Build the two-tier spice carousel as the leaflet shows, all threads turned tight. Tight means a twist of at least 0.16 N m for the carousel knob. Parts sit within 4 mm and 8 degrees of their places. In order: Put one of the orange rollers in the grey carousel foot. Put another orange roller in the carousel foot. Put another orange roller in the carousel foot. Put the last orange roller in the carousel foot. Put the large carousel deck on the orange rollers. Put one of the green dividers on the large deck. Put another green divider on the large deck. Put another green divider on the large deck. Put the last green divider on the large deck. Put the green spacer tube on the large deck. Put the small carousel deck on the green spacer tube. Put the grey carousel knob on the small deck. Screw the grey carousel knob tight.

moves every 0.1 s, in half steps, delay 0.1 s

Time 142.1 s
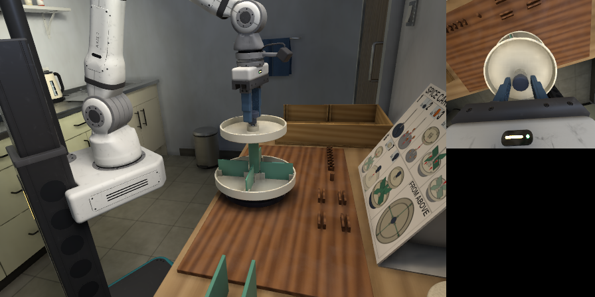C523 R514555423499600500449500414036e435454448

hold
hold
R500500500500526500500
R500500500498570500500
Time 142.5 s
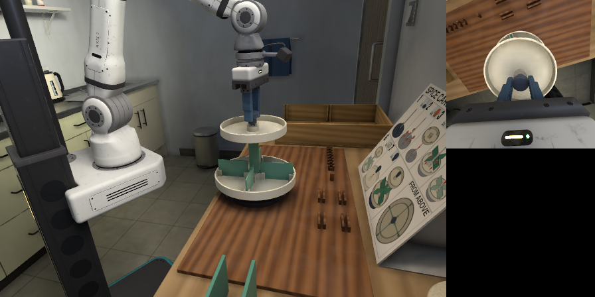C523 R514555423499600500449500414032e435454448

R500500500498604500500
R500500500498618500500
R500500500498620500500
R500500500498620502500
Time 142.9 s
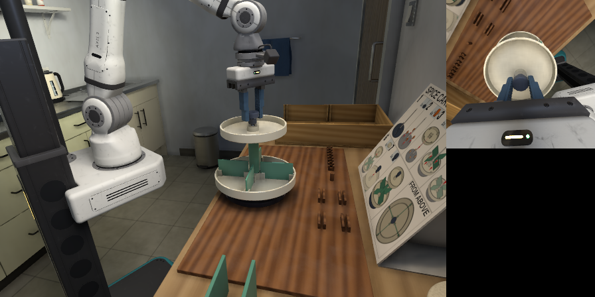C523 R514555423500600500405500468032e435454448

R500500500498620502500
R500500500498620502500
R500500500498620502500
R500500500500620502500
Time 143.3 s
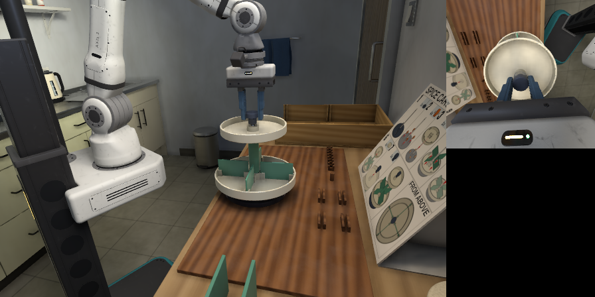C523 R514555423500600500408500539032e435454448

R500500500500620502500
R500500500498620502500
R500500500498620502500
R500500500500620500500
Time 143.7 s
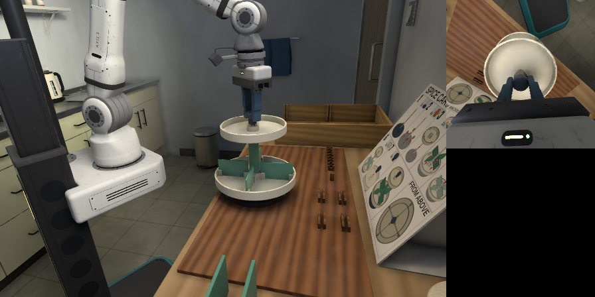C523 R514555423499600500467500594032e435454448

R500500500498620500500
R500500500498620500500
R500500500498620500500
R500500500498620502500
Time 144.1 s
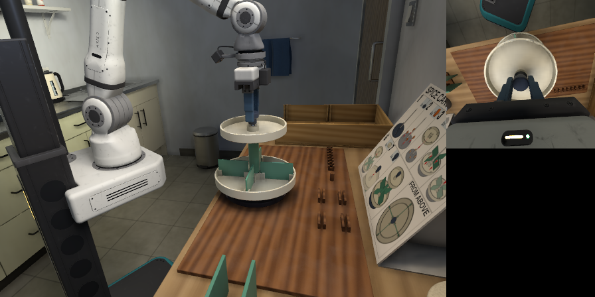C523 R514555423499600501557500582032e435454448

R500500500498620502500
R500500500498620502500
R500500500498620502500
R500500500498620502500
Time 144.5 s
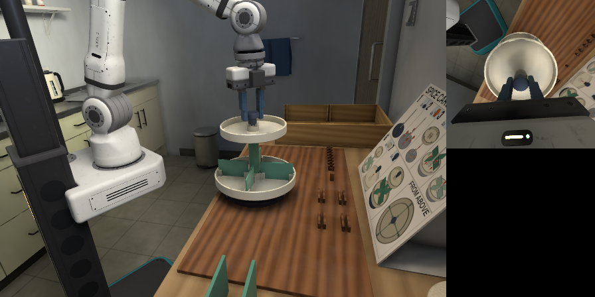C523 R514555423500600501597500524032e435454448

R500500500498620502500
R500500500498620504500
R500500500500620502500
R500500500500620502500
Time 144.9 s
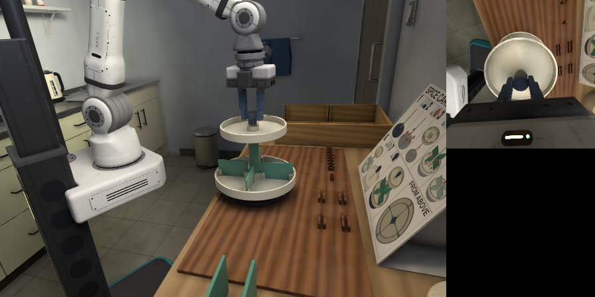C523 R514555423500600500577500436032e435454448

R500500500500620502500
R500500500500620502500
R500500500500596502500
R500500500500552500500
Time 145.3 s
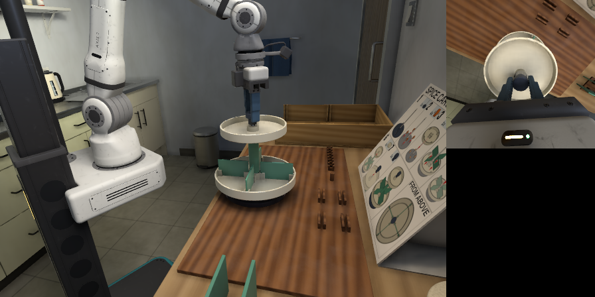C523 R514555423499600500505500400032e435454448

R500500500500516500500
hold
hold
R500500500500500500510
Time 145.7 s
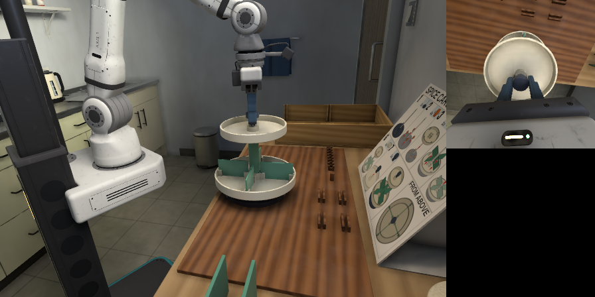C523 R514555423499600500492500400032e435454448

hold
hold
hold
hold
hold
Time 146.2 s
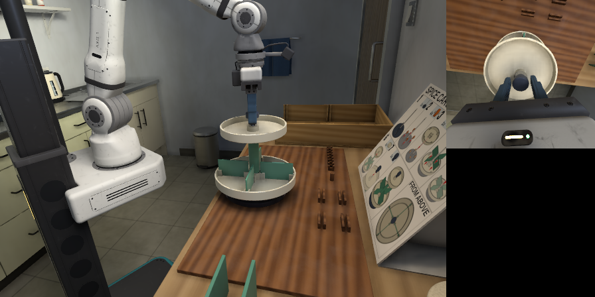C523 R514555423499600500492500400042e435454448

R500500500500476500500
R500500500502430500500
R500500500502394500500
R500500500502382500500
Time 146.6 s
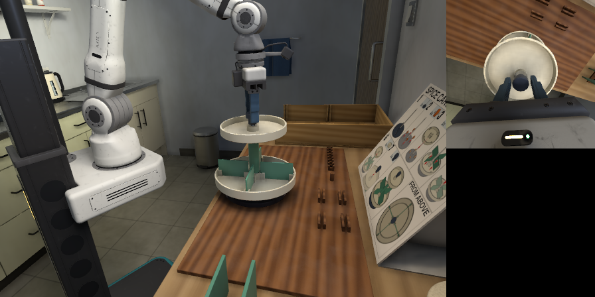C523 R514555423499600500522501402042e435454448

R500498500500380500500
R500498500500380500500
R500500500502380500500
R500500500502380500500
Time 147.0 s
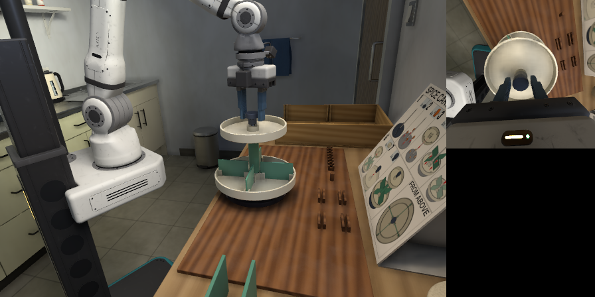C523 R514555423499600500591501459042e435454448

R500500500502380500500
R500500500500380500500
R500500500502380500500
R500500500502380500500
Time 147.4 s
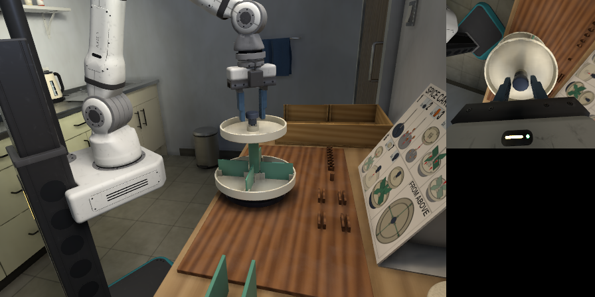C523 R514555423499600500591501541042e435454448

R500500500502380500500
R500500500500380500500
R500500500500380500500
R500500500502380500500
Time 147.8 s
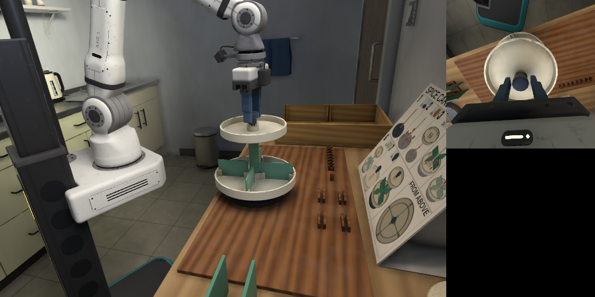C523 R514555423499600500532500595042e435454448

R500498500502380500500
R500498500502382500500
R500500500500382500500
R500500500500380500500
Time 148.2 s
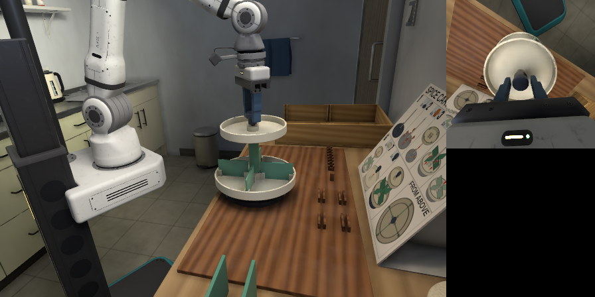C523 R514555423499600500452499588042e435454448

R500500500502380500500
R500500500502380500500
R500500500502380500500
R500500500500380498500
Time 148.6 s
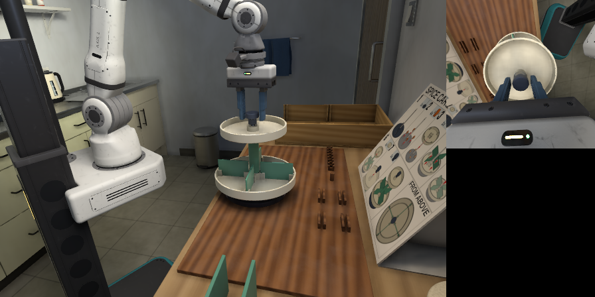C523 R514555423499600500403499523042e436454448

R500500500502380498500
R500500500502380500500
R500500500500380500500
R500500500500380500500
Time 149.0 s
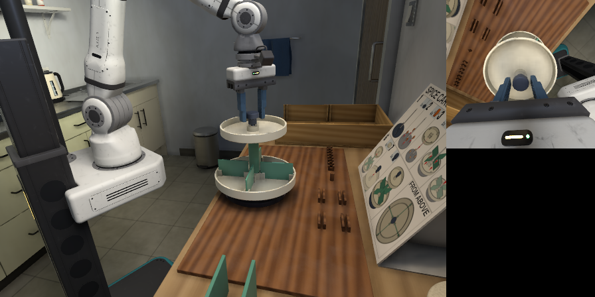C523 R514555423499600500418499443042e435454448

R498498500500404500500
R500498500502450500500
R500500500
R500500500500498500500
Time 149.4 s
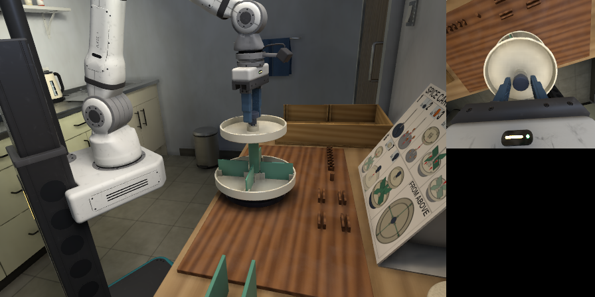C523 R514555423499600501449500414042e435454448

hold
hold
R500500500500502500460
R500500500500502500460
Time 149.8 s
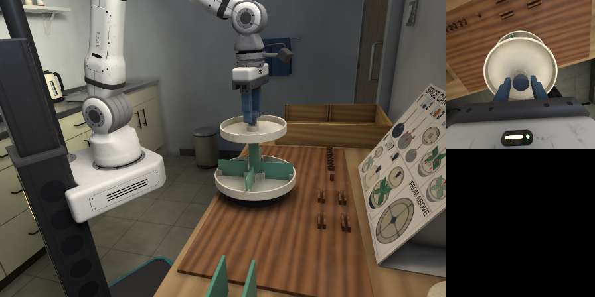C523 R514555423499600500449500414042e435454448

R500500500500500500460
hold
R500500500500508500500
R500500500500546500500
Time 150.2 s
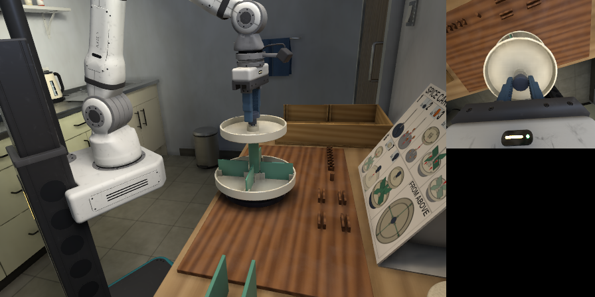C523 R514555423499600500448500415032e435454448

R500500500500588500500
R500500500498614500500
R500500500498620500500
R500500500498620500500
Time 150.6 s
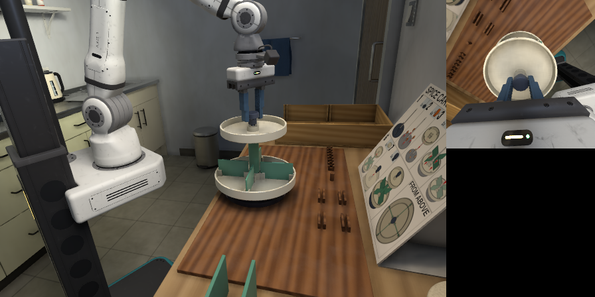C523 R514555423499600501405500468032e435454448

R500500500498620500500
R500500500498620502500
R500500500498620502500
R500500500498620502500
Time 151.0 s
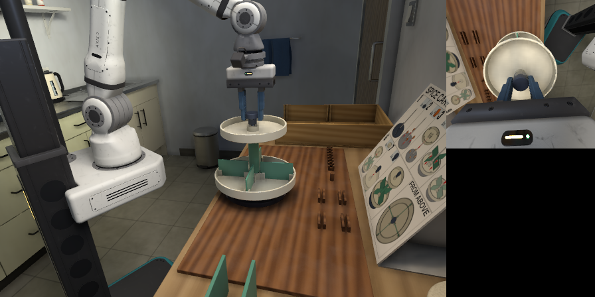C523 R514555423500600500413500548032e435454448

R500500500498620502500
R500500500498620502500
R500500500500620500500
R500500500498620500500
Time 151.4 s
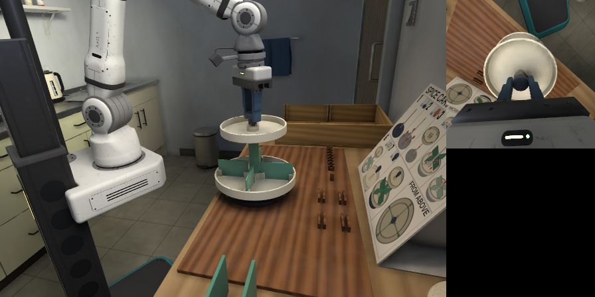C523 R514555423499600500477500597032e435454448

R500500500498620500500
R500500500498620500500
R500500500498620500500
R500500500498620502500
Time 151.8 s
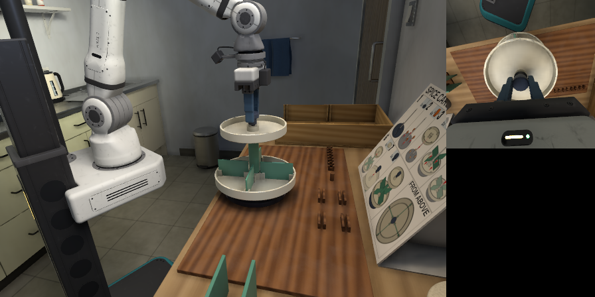C523 R514555423500600501556500583032e435454448

R500500500498620502500
R500500500498620502500
R500500500498620502500
R500500500498620502500
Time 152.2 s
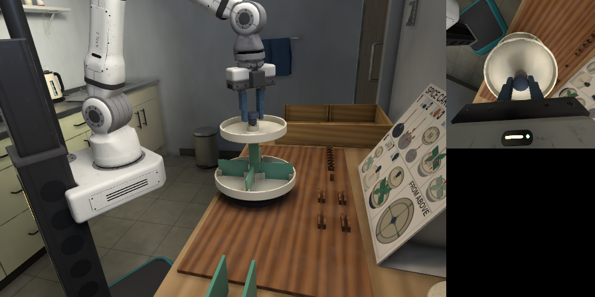C523 R514555423500600501599500514032e435454448

R500500500498622504500
R500500500498622504500
R500500500498620504500
R500500500500620502500
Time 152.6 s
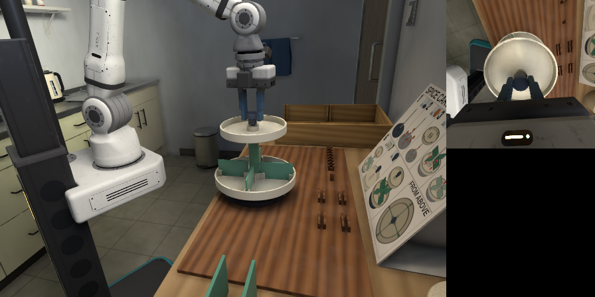C523 R514555423500600500577500436032e435454448

R500500500500620502500
R500500500500620502500
R500500500500612502500
R500500500500574500500
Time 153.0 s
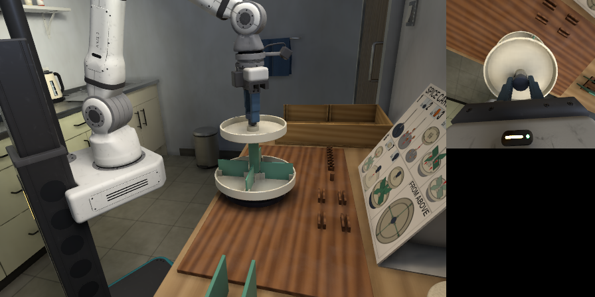C523 R514555423499600500506500400032e435454448

R500500500500532500500
hold
hold
R500500500500500500510
hold
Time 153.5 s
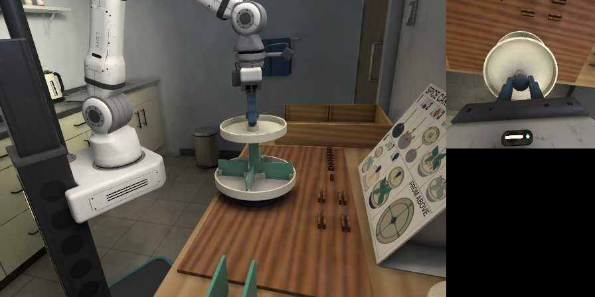C523 R514555423499600500492500400032e435454448

hold
hold
R500500500500492500500
R500500500502454500500
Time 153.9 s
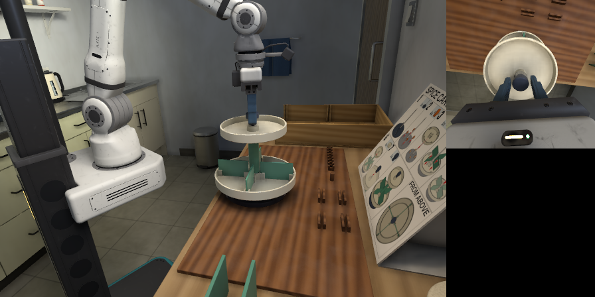C523 R514555423499600500492500400042e435454448

R500500500502410500500
R500500500502386500500
R500500500500380500500
R500500500500380500500
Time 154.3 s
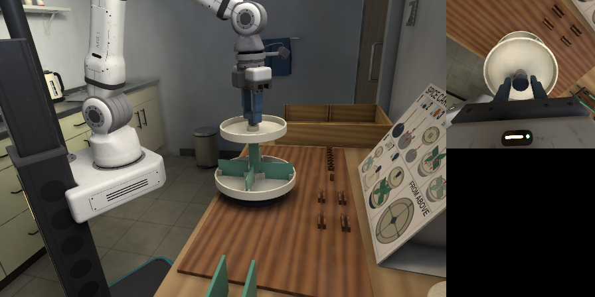C523 R514555423499600500550501413042e435454448

R500500500502380500500
R500500500502380500500
R500500500502380500500
R500498500500380500500
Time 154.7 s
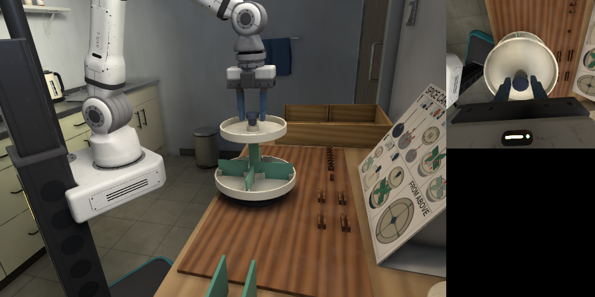C523 R514555423499600500599501489042e435454448

R500498500500380500500
R500500500502380500500
R500500500502380500500
R500500500502380500500
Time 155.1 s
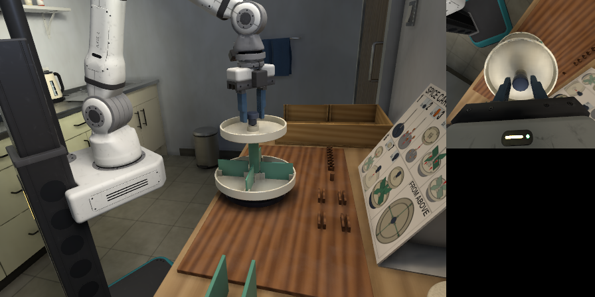C523 R514555423499600500581501558042e435454448

R500500500500380500500
R500500500500380500500
R500500500502380500500
R500500500502380500500
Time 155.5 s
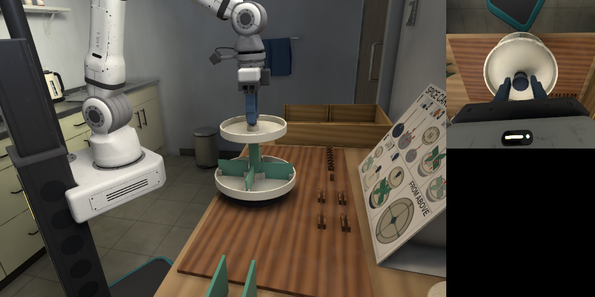C523 R514555423499600500501500600042e435454448

R500500500502380500500
R500500500500380500500
R500500500500380500500
R500500500500380500500
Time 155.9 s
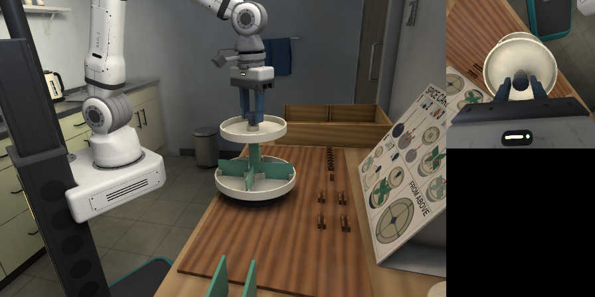C523 R514555423499600500434499575042e436454448

R500498500502380500500
R500498500502380500500
R500500500502380500500
R500500500500380498500
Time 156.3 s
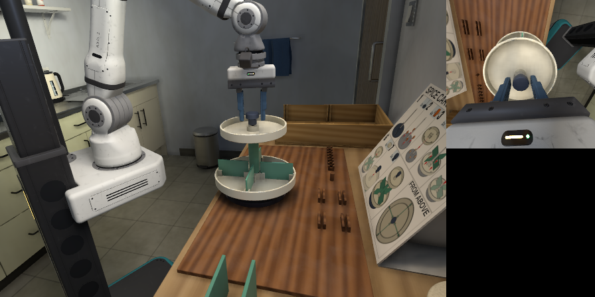C523 R514555423499600500400499491042e436454448

R500500500502380498500
R500500500502380500500
R500500500500388500500
R500500500500426500500
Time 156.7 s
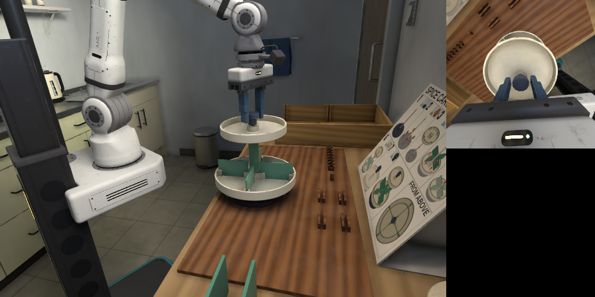C523 R514555423499600500438500421042e436454448

hold
hold
hold
hold
R500500500500500500460
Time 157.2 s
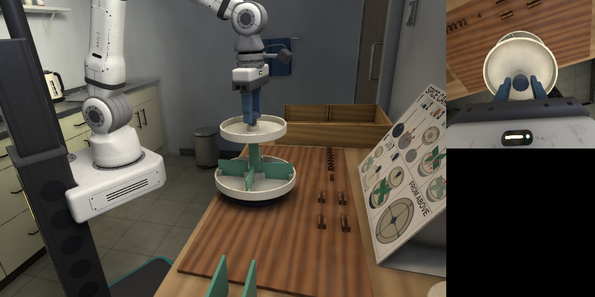C523 R514555423499600500449500414042e435454448

R500500500500500500460
R500500500500500500460
R500500500500500500464
hold
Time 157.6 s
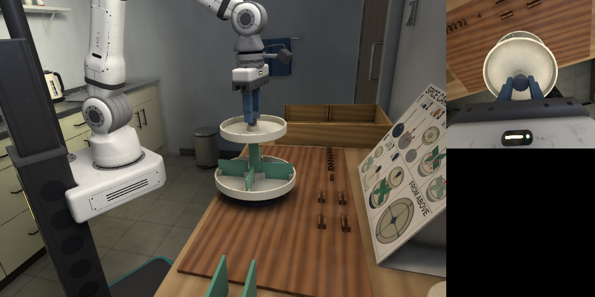C523 R514555423499600500449500414032e436454448

hold
R500500500500524500500
R500500500500570500500
R500500500498606500500
R500500500498618500500
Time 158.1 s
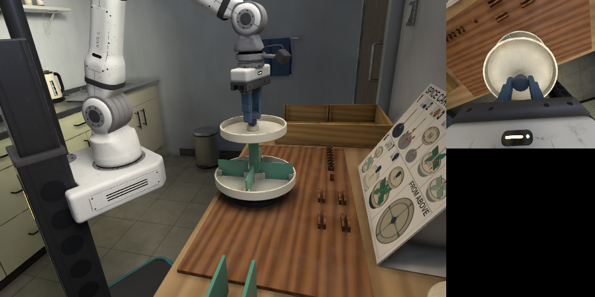C523 R514555423499600501426500433032e435454448

R500500500498618500500
R500500500498620500500
R500500500498620502500
R500500500498620502500
